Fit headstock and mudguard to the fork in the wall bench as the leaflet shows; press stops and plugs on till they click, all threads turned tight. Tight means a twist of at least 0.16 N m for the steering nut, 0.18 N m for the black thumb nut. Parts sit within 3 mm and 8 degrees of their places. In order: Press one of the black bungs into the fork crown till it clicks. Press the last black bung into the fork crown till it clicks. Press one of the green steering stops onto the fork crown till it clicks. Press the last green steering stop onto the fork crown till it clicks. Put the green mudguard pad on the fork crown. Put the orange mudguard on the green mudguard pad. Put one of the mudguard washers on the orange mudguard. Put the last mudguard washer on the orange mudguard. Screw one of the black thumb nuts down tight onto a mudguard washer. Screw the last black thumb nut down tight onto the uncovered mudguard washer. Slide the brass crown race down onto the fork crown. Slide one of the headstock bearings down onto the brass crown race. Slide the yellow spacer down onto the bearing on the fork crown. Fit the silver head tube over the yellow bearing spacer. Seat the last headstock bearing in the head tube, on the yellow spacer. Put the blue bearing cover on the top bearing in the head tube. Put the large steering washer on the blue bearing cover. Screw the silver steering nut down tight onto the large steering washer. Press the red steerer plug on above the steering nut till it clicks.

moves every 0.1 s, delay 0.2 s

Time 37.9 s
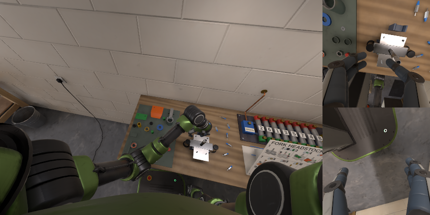C557 R553797228503600508537491593126t500425646i512574647m488574647e551655226 L553680316498600499599502485044t500531645i512470646m488470647e474651269

L427520519500505500500
L427521519500505500500
L428523519501504500500
L428524519501504500500
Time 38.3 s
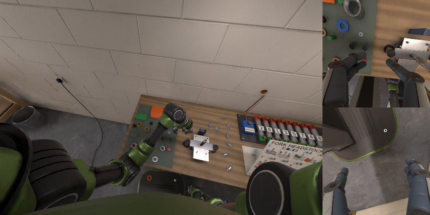C557 R553797228503600508537491593126t500425646i512574647m488574647e551655226 L531685322499600499598501481044t500531645i512470646m488470647e462654264

L429526519501504500500
L430528519500504500500
L431531518500504500500
L434532517500504500500
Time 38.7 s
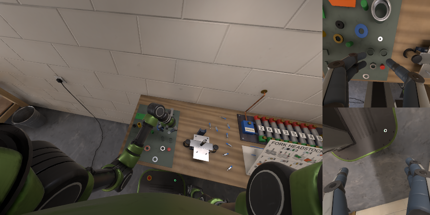C557 R554797228503600508537491593126t500425646i512574647m488574647e551655226 L509693328499600500597501476044t500531645i512470646m488470647e454656259

L444532514
L457530511501503500500
L473526506
L486520503
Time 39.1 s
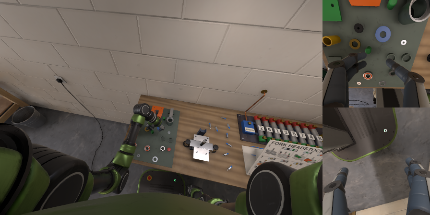C557 R554797228503600508537491593126t500425646i512574647m488574647e551655226 L492701333500600500596500473044t500531645i512470646m488470647e450656256

L495514501
L499508500500500500500
hold
L500502499
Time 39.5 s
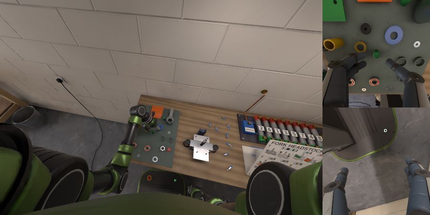C557 R554797228503600508537491593126t500425646i512574647m488574647e552655226 L485708335500600500596500471044t500531645i512470646m488470647e450656256

hold
hold
hold
hold
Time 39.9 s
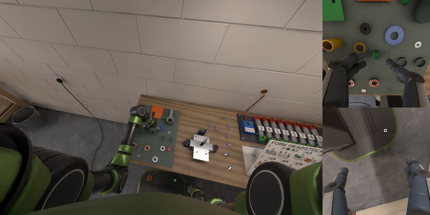C557 R554797228503600508537491593126t500425646i512574647m488574647e551655226 L485710335500600500596500471044t500531645i512470646m488470647e450656256

hold
hold
L501499499
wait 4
L500507500t500495500i500504500m500505500
L500513500
L500519500i500504500m500505500
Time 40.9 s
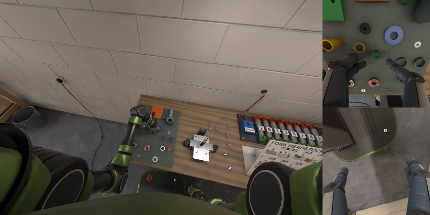C557 R554797228503600508537491593126t500425646i512574647m488574647e551655226 L485710335500600500596500471044t500531645i512470646m488470647e450656256

L500520499t500497500i500504500m500503500
L500517499t500493498i500505499m500506498
L500512499t500499500i500502500m500501500
Lt500493498i500505499m500506498
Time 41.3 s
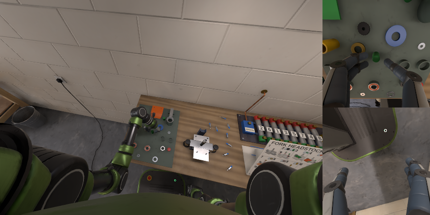C557 R554797228503600508537491593126t500425646i512574647m488574647e551655226 L485714335500600500596500471034t500526645i512474646m488475647e450656256

Lt500502501i500500501m500498501
hold
Lm500497501
hold
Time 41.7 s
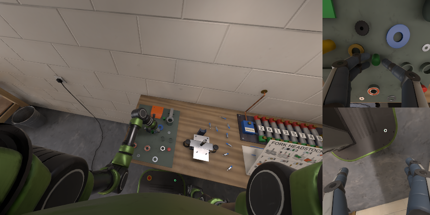C557 R554797228503600508537491593126t500425646i512574647m488574647e551655226 L485717335500600500596500471025t500521644i512478646m488479646e450656256

hold
Lt500496500i500505500m500505500
hold
Lt500496500i500505500m500505500
Lt500496500i500505500m500505500
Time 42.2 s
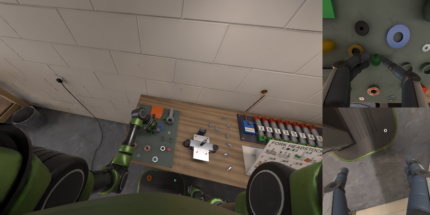C557 R554797228503600508537491593126t500425646i512574647m488574647e551655226 L485717335500600500596500471030t500524645i512477647m488477647e450656256

Lt500496500i500505500m500505500
Lt500496500i500505500m500505500
Lt500496500i500505500m500505500
Lt500496500i500505500m500505500
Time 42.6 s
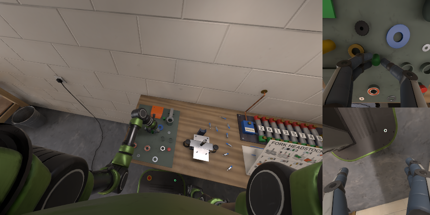C557 R554797228503600508537491593126t500425646i512574647m488574647e551655226 L485717335500600500596500471018t500518645i512484647m488483647e450656256

Lt500501500i500505500m500501500
Lt500498499i500502499m500502499
Lt500493497i500505497m500506497
Lt500487495i500507496m500509496
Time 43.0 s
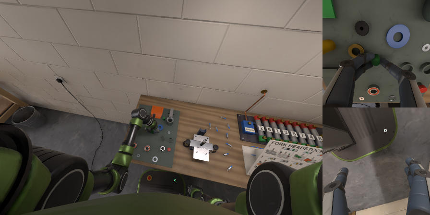C557 R554797228503600508537491593126t500425646i512574647m488574647e551655226 L485717335500600500596500471012t500516646i512488647m488487647e450656256

L500497499t500490497i500506498m500507498
L500492499i500506498
L506486498t500492497
L517479497m500507497
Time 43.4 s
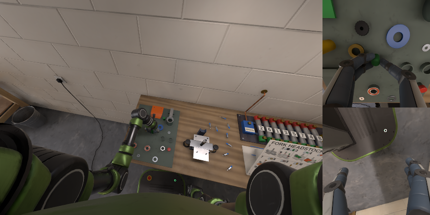C557 R554797228503600508537491593126t500425646i512574647m488574647e551655226 L485717335500600500596500471010t500515645i512488646m488487647e450656256

L532475495500499501500t500493497
L549472492500498501500
L561472490
L569474489500498501500
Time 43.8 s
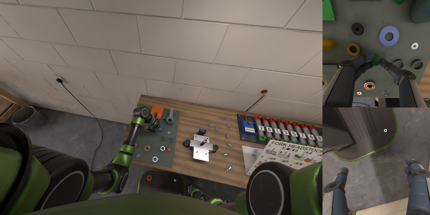C557 R554797228503600508537491593126t500425646i512574647m488574647e552655226 L491711334500600500596501472010t500515645i512488647m488487647e450656256

L573476489500498501500
L574479488500497500500
L575480488500497500500t500491497i500508497m500509497
L575482488t500489496i500509496m500510496
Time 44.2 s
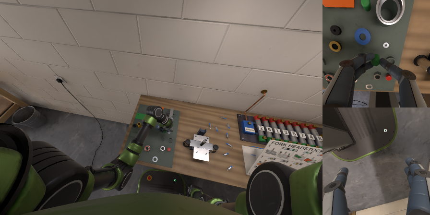C557 R554797228503600508537491593126t500425646i512574647m488574647e551655226 L508704332498600500596502474010t500515645i512488647m488487646e454656260

L575483488500498500500i500510496
L575485488501498500500
L576487487501498500500
L576490487501498500500
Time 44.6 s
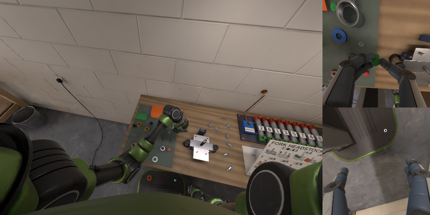C557 R553797228503600508537491593126t500425646i512574647m488574647e551655226 L534698328497600500597503476010t500514645i512489646m488488646e462654266

L570496488500498500500
L558503490500498500500
L541509492
L523512495
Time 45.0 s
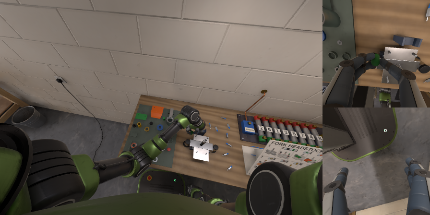C557 R553797228503600508537491593126t500425646i512574647m488574647e551655226 L557696325496600501598504479009t500514645i512489646m488488646e475650272

L510511497
L502509499
hold
hold
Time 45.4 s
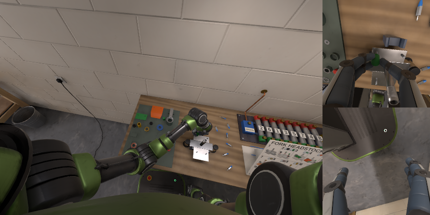C557 R553797228503600508537491593126t500425646i512574647m488574647e551655226 L565699324496600501598504480009t500514645i512489646m488488646e481647274

L499501499
hold
hold
hold
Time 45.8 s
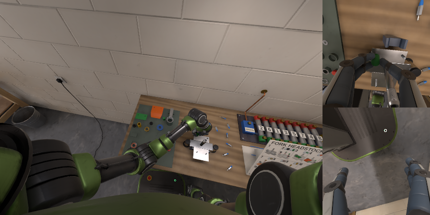C557 R553797228503600508537491593126t500425646i512574647m488574647e551655226 L565700324496600501598504480009t500514645i512489646m488488646e481647274

hold
hold
hold
hold
L498499499
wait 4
L499501500
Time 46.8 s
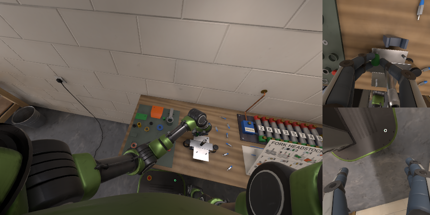C557 R553797228503600508537491593126t500425646i512574647m488574647e551655226 L565701324496600501598504479009t500514645i512489646m488488646e481647274

L498504501499499499500
L498506501
L498507500
hold
hold
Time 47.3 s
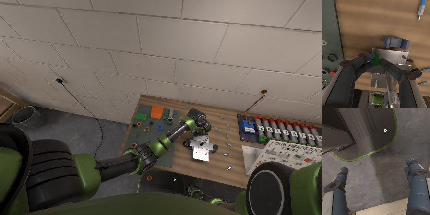C557 R553797228503600508537491593126t500425646i512574647m488574647e551655226 L564702324497600500598503480009t500514645i512489646m488488646e481647275

L499501499
hold
hold
hold
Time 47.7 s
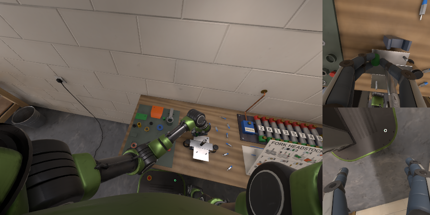C557 R553797228503600508537491593126t500425646i512574647m488574647e551655226 L564703324497600500598503480009t500514645i512489646m488488646e481647275

L499505499t500486494i500512495m500513495
L499511499t500475486i500521490m500522489
L499518499t500467479i500528485m500529484
L499522499t500467479
L498522499i500528484m500529484
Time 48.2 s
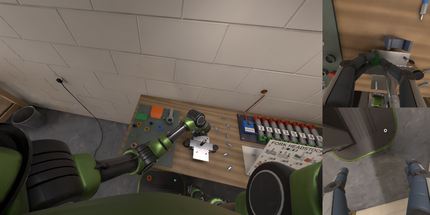C557 R553797228503600508537491593126t500425646i512574647m488574647e551655226 L564704324497600500598503480009t500514645i512489646m488488646e480647274

L498521499
L497520499m500528485
L497518499
L497509500
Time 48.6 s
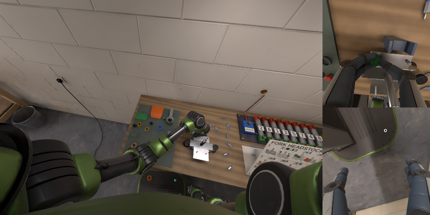C557 R554797229503600508537491593126t500425646i512574647m488574647e552656227 L565708325497600500598503480007t500513643i512490645m488488646e481647275

L497501499
L497499499
L497499499
hold
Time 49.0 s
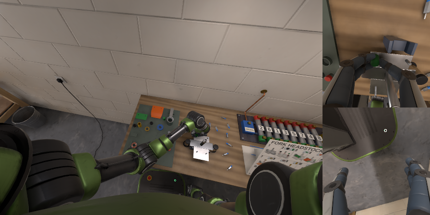C557 R554797229504600508537491593126t500425646i512574647m488574647e552656227 L566708325497600501598503480007t500512643i512490645m488488645e482647276

hold
hold
Lt500475486i500521490m500521490
L498498499t500491496i500507497m500508497
L497496499t500501500i500499500m500499500
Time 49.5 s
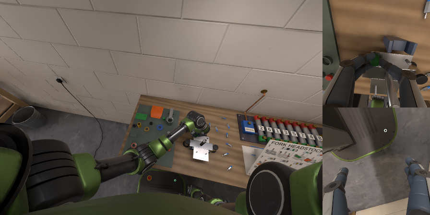C557 R553797228503600508537491593126t500425646i512574647m488574647e551655226 L564707324497600500598503480007t500513643i512490645m488488645e481647275

L497493500t500502500i500498500m500498500
L495483502500495499500t500502500i500497500m500497500
L490473505500489499500t500502500i500496500m500496500
L479468513501483499500t500507500i500490500m500491500
L467469520501479500500t500508501i500491501m500492501
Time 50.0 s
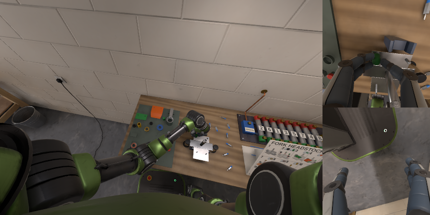C557 R553797228503600508537491593126t500425646i512574647m488574647e551655226 L564705324497600500598503482014t500518644i512487646m488486646e480647274

L458475527501476500500t500505501i500492501m500493501
L453481531500475500500t500502501
L450487533500475499500
L449492533500474500500
